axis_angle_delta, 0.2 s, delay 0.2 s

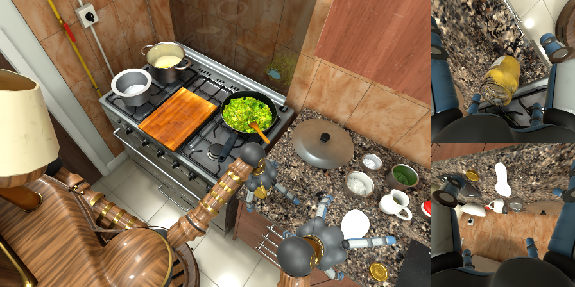R 489 -593 1136, 64 -30 -71, 70 61 37, 195, tips 0 -110 179, 145 0 158, 0 109 179, -145 0 157. L 580 -314 959, 20 -17 -97, -98 -8 -19, 195, tips 0 108 179, 145 0 159, 0 -107 180, -138 0 164. Camera 120 -443 1946, 43 35 -83, 62 -79 -1

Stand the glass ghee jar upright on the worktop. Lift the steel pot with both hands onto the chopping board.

right position: 0.0 0.0 0.0; gripper: 17.9; thumb: 0.0 1.2 0.0; index: 0.0 0.0 0.0; middle: 0.0 -1.2 0.0; ring: 0.0 0.0 0.0
left position: -0.3 0.3 1.6; gripper: 17.3; thumb: 0.0 -1.4 0.0; index: 0.1 0.0 -0.1; middle: 0.0 1.0 -0.1; ring: -0.7 0.0 -0.7
